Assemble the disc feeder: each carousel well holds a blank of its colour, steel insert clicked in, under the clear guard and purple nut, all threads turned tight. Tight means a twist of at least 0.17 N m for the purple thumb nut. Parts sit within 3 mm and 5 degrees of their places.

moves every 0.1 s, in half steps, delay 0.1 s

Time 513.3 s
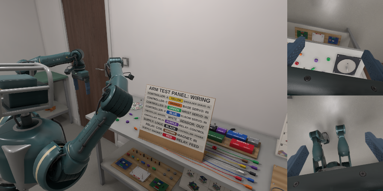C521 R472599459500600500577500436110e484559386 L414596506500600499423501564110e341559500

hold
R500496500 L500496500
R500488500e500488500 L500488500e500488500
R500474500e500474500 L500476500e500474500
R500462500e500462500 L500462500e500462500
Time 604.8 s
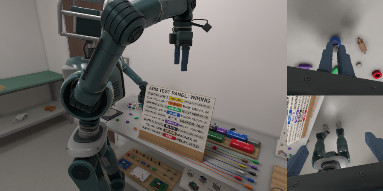C521 R540540425500600500504500400110e494500367 L505668582500600500553500415011e451561590

hold
L500504500
L500518500
L498528500
L498526500
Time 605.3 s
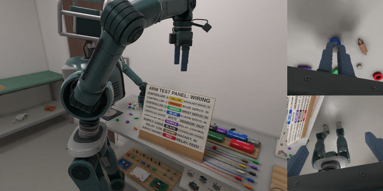C521 R540540425500600501504501400110e494500367 L505670582500600500553500415011e451562590

L498518500
L500512500
L500508500
L500508500
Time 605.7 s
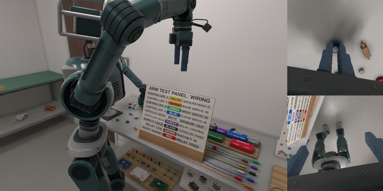C521 R540540425500600501504501400110e494500367 L505674582500600500553500415011e453565590

L500506500
hold
hold
L500502500500500500520
L500498500500500500524
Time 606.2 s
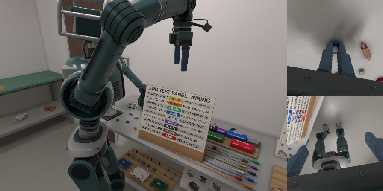C521 R540540424500600501504501400110e494500367 L505674582500600500553500415011e453565590

hold
hold
hold
hold
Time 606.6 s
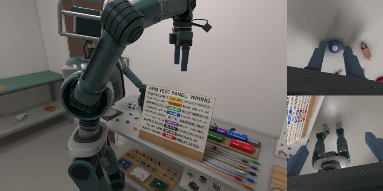C521 R540540425500600500504500400110e494500367 L505674582500600500553500415035e453565590

L500504500
L498508500
L498510500
L500506500500500500465
hold
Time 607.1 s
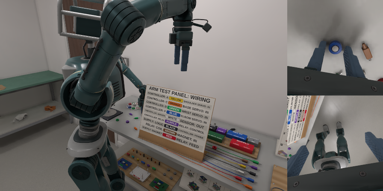C521 R540540425500600500504500400110e494500367 L505675582500600500553500415035e453566590

hold
hold
L500498500
L500480500
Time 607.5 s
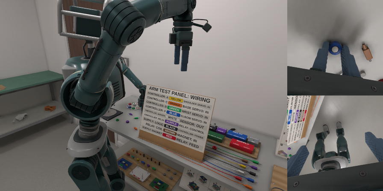C521 R540540425500600500504500400110e494500367 L505675582500600500553500415024e454566590

L494460506500496500500
L475440523502484496500
L452432544504470494500
L436444562506458492500
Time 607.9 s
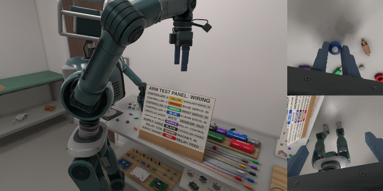C521 R540540425500600500504500400110e494500367 L503668584501600501557500418024e449560590

L426462571506452492500
L419480579506450492500e457448485
L419492585506452494500
L423510589502458500500
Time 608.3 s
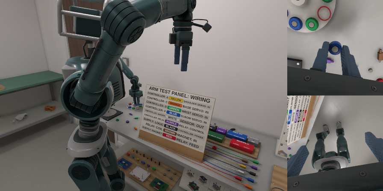C521 R540540424500600501504501400110e494500367 L488659598506600507581500441024e439545588

L427524592496464504500
L443540584490472506500
L460548573486482506500
L480544545488492504500
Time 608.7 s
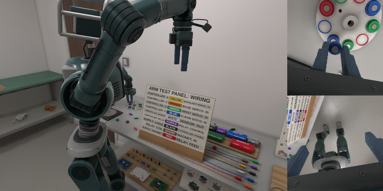C521 R540540425500600501504501400110e494500367 L473663617502600506594500465024e438546588

L491534524494496502500
L498520506
hold
hold
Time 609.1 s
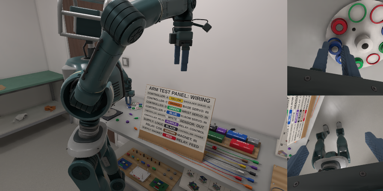C521 R540540425500600501504501400110e494500367 L470670623501600500595500469024e442554589

hold
L498506498
L496514498
L496516498
